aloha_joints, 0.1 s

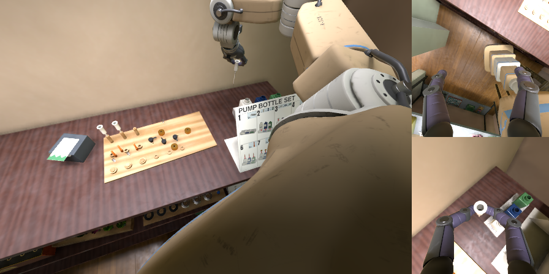R joints 109 59 -117 75 -83 -30 -88, 427 -669 1095, 14 -65 -75, -98 -22 0, 12, tips 0 -15 145, 0 14 146. L joints 154 29 -132 97 -84 52 -130, 355 311 1280, 0 0 -100, 0 -100 0, 126, tips 0 75 146, 0 -74 147. Torso joints 608. Base. Head -48 53. Camera 66 -57 1469, 40 -44 -80, -74 -67 0
[2.693, 0.507, -2.311, 1.692, -1.459, 0.900, -2.276, 1.00, 0.000, 0.075, 0.146, 0.000, -0.074, 0.147, 1.897, 1.029, -2.042, 1.301, -1.447, -0.519, -1.537, 0.10, 0.000, -0.015, 0.145, 0.000, 0.014, 0.146, 0.608, 0.000, 0.000, 0.000, -0.839, 0.930]

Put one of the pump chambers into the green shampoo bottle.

[2.694, 0.506, -2.312, 1.690, -1.460, 0.901, -2.278, 1.00, 0.000, 0.075, 0.146, 0.000, -0.074, 0.147, 1.977, 1.063, -2.188, 1.227, -1.464, -0.467, -1.461, 0.00, 0.000, -0.005, 0.142, 0.000, -0.001, 0.140, 0.608, 0.000, 0.000, 0.000, -0.839, 0.930]
